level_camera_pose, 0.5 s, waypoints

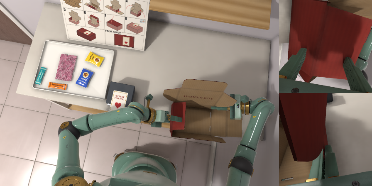R 348 1066 168, -93 36 8, 9 3 100, 2. L 148 1027 100, 83 55 -9, 55 -84 -5, 70. Base. Camera 1923, -1 98 22, 100 1 0
R587766292407536508509503600002 L537757275583555491555416495070 B500500500

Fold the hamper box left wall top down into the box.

R588766294408538507509504600000 L538757277582556512557418494067
